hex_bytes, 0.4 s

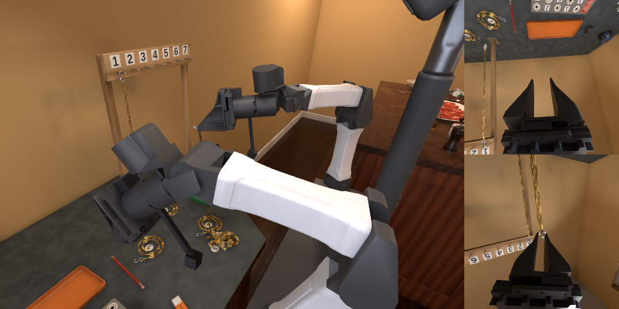R -68 282 631, -99 15 5, -7 -15 -99, 13. L -188 385 355, -73 63 26, -37 -4 -93, 32. Camera 1497, 2 50 87, 100 -4 0

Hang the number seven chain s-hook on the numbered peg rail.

4AE8777717F966A8DFDCC800800800800800800946
